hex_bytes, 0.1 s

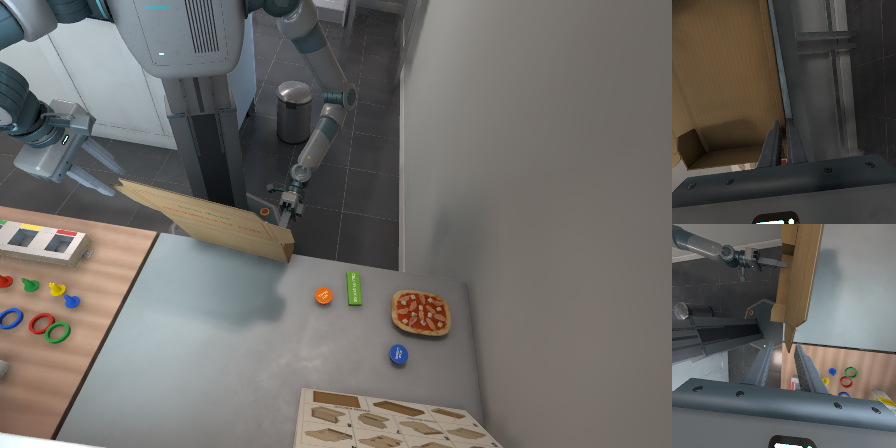R -388 574 493, 15 95 28, -21 31 -93, 40. L -68 938 581, -21 30 -93, 7 95 29, 9. Base. Camera 1757, 10 80 59, 99 -12 0

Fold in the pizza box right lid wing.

7FC7FE81A800800800B0E800800800800800800F70800800800
